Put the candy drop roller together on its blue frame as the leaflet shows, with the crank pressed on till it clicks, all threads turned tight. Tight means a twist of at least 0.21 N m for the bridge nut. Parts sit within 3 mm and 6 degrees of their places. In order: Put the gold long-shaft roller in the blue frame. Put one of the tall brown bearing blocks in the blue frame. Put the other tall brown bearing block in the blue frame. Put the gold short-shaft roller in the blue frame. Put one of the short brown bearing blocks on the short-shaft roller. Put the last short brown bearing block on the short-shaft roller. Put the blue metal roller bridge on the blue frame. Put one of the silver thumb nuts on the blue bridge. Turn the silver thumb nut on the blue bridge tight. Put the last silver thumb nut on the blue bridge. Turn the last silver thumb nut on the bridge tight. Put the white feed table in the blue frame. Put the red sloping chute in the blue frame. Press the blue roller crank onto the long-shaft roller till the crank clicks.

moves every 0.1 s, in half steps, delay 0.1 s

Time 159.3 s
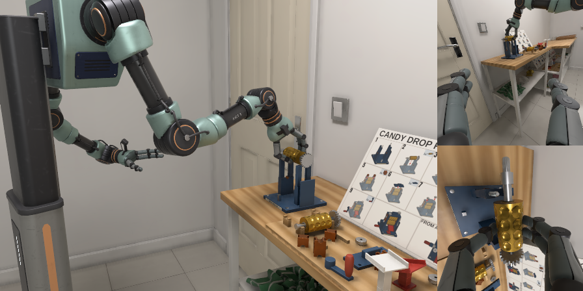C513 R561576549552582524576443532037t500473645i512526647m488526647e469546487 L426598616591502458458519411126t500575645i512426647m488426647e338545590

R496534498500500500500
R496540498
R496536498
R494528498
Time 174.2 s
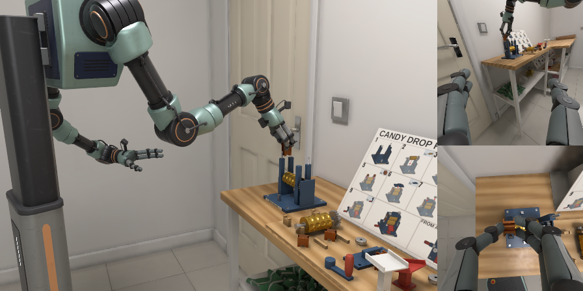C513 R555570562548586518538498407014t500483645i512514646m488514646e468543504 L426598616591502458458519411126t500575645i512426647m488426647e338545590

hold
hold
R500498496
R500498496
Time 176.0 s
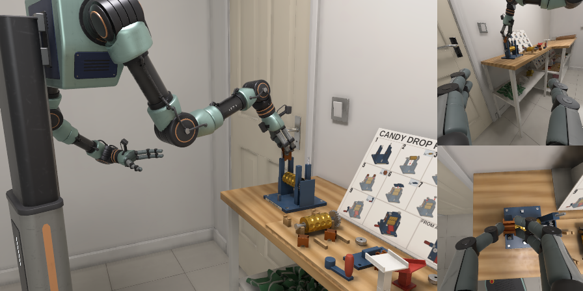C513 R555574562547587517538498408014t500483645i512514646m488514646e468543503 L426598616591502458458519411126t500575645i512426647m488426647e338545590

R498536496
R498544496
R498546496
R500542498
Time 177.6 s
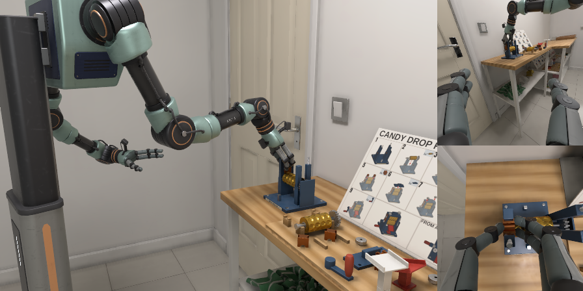C513 R555587562547586518538498408014t500483645i512514646m488514646e466544501 L426598616591502458458519411126t500575645i512426647m488426647e338545590

R502498496
R502500496502500502500
R502502496
R500506496
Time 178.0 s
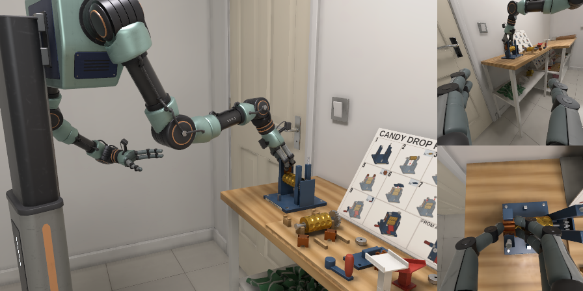C513 R555588562547586518538498408014t500483645i512514646m488514646e467544501 L426598616591502458458519411126t500575645i512426647m488426647e338545591

R500508496
R500510496
hold
hold
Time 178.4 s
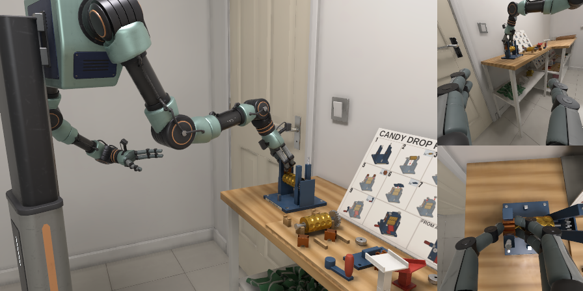C513 R555588562547586519539499408014t500483645i512514646m488514646e467544501 L426598616591502458458519411126t500575645i512426647m488426647e338545591

R500500496
R500490498502500500500
R500490498
hold
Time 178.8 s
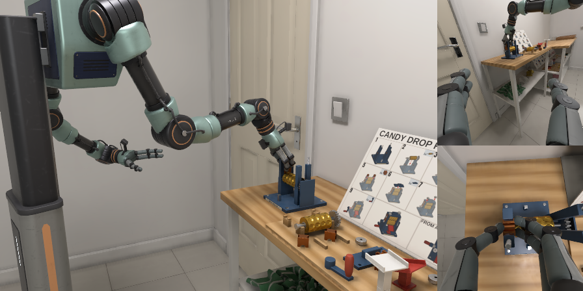C513 R556588562547586519539499408014t500483645i512514646m488514646e467544500 L426598616591502458458519411126t500575645i512426647m488426647e339545591

hold
hold
hold
hold
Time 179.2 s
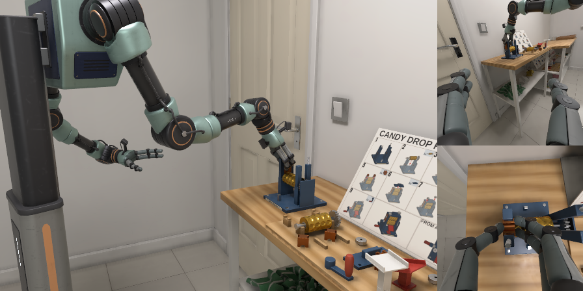C513 R556587562547586519539500408014t500482645i512513646m488514646e466544500 L426598616591502458458519411126t500575645i512426647m488426647e338545590

hold
R500498500
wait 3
R502498500498500500500
R502500500496500500500
R502502500
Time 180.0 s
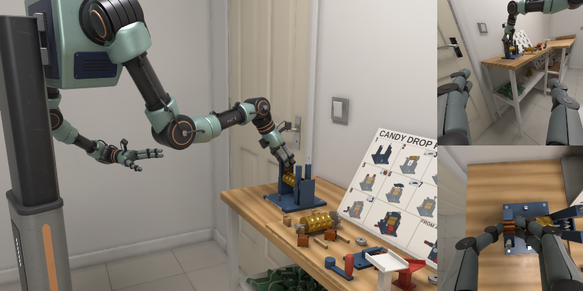C513 R556587562547586518539499408014t500483645i512514646m488514646e467544501 L426598616591502458458519411126t500575645i512426647m488426647e338545591

R502506500
R504506500
R502506500
R504508500
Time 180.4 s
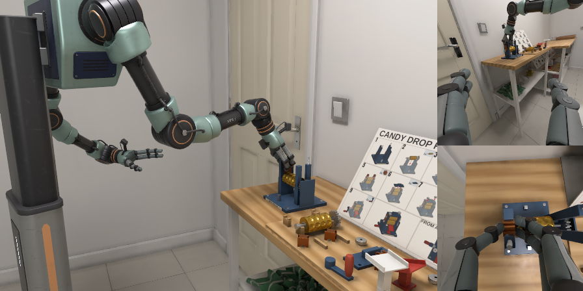C513 R556588562547586518539498408014t500483645i512514646m488514646e467544501 L426598616591502458458519411126t500575645i512426647m488426647e338545591

R504512500
R502500498
hold
hold
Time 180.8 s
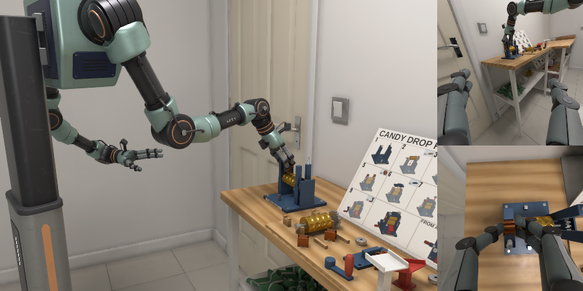C513 R555588562547586518539498408014t500483645i512514646m488514646e467544501 L426598616591502458458519411126t500575645i512426647m488426647e339545591

R502500500
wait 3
R502502500
R504506500
R504510500
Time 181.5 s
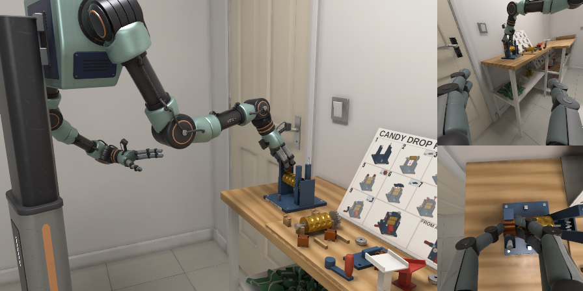C513 R556588562547587518539498408014t500483645i512514646m488514646e467544502 L426598616591502458458519411126t500575645i512426647m488426647e339545591

R502512500
R502514500t500518492i500485494m500485494
hold
hold
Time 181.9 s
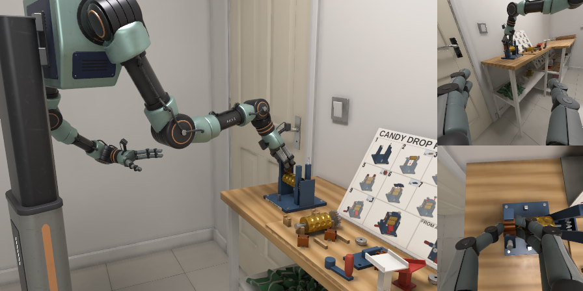C513 R556588562548586518539498408014t500483645i512514646m488514646e467544502 L425598616591502458458519411126t500575645i512426647m488426647e339545591

R504502500t500518492i500484494m500484494
R504494500
R504494500
hold
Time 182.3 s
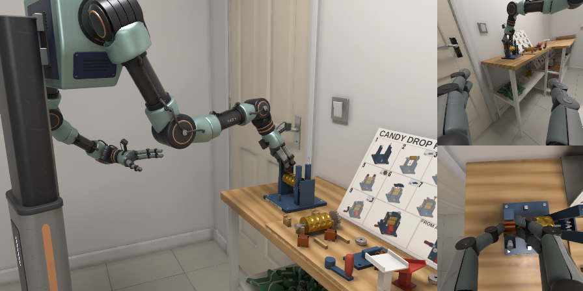C513 R556588562547587517539498408014t500483645i512514646m488514646e467544502 L426598616591502458458519411126t500575645i512426647m488426647e339545591

hold
hold
R502496498
R502498496
R502500496
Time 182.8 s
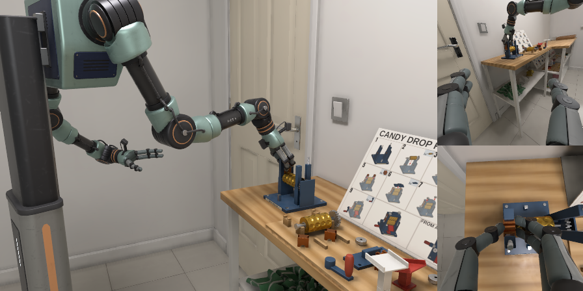C513 R555588562547587517539498408014t500483645i512514646m488514646e467544502 L426598616591502458458519411126t500575645i512426647m488426647e338545591

R500504496
R500506498
R502506498t500517493i500485494
hold
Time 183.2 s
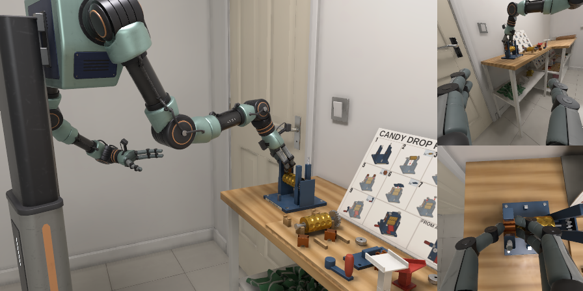C513 R555589562547586518539498408014t500483645i512514646m488514646e467544501 L426598616591502458458519411126t500575645i512426647m488426647e338545591

hold
hold
R500500498
hold
hold
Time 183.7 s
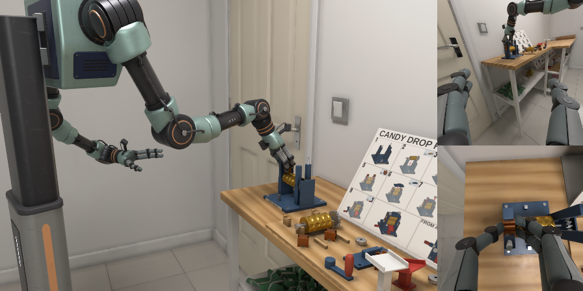C513 R555589562547586518539498408014t500483645i512514646m488514646e467544501 L426598616591502458458519411126t500575645i512426647m488426647e339545591

hold
Rt500511496i500491497m500491497
Rt500502500i500498500m500498500
R502500498t500499500i500501500m500501500
Rt500498500i500503500m500503500
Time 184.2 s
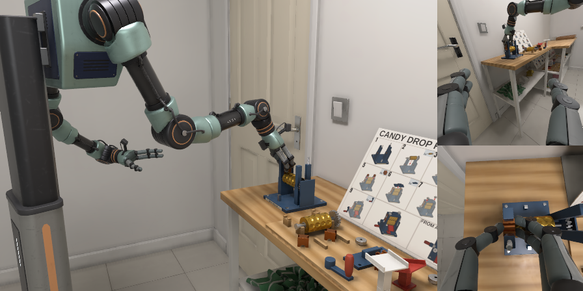C513 R555589562547586518539498408015t500482645i512514646m488514646e467544501 L426598616591502458458519411126t500575645i512426647m488426647e338545591

Rt500497500i500504500m500504500
Rt500497499i500504499m500505500
R500500498i500503500
Rt500500499m500505501
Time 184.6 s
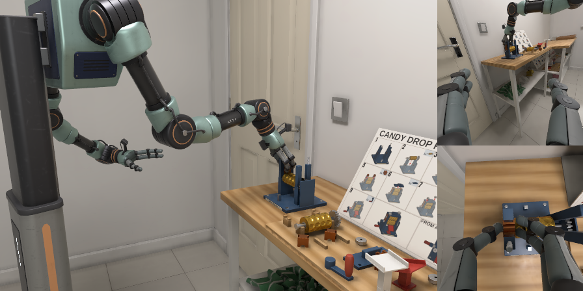C513 R556589562547587518539498408021t500479645i512518646m488516646e467544501 L426598616591502458458519411126t500575645i512426647m488426647e338545591

Rm500505501
Rt500501500m500505501
R500492498
R502474498502500498500m500504501
